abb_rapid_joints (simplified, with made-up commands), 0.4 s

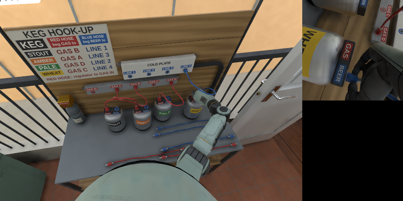R joints 45 33 54 74 -56 -156, 739 -408 219, 81 -44 -38, 50 86 9, 7, tips 19 37 129, 24 72 130, 8 54 76, -14 52 67. Torso joints 698. Base. Camera 106 -7 953, 63 -5 -78, -9 -100 0
MoveAbsJ [45.2,32.7,54.0,74.5,-55.6,-155.7], v10, fine, tool0;
g_MoveTo 6.5;
Set_thumb [19.3,36.9,129.0];
Set_index [24.1,71.5,130.3];
Set_middle [8.4,53.5,75.9];
Set_ring [-13.8,52.1,67.1];
Set_torso [698.5];
Set_base [0.0,0.0,0.0];

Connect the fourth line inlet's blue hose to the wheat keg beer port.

MoveAbsJ [44.3,32.0,60.0,66.3,-56.3,-150.0], v100, fine, tool0;
g_MoveTo 14.4;
Set_thumb [21.0,33.2,128.4];
Set_index [22.9,78.8,130.6];
Set_middle [8.4,52.2,86.7];
Set_ring [-13.7,48.7,75.7];
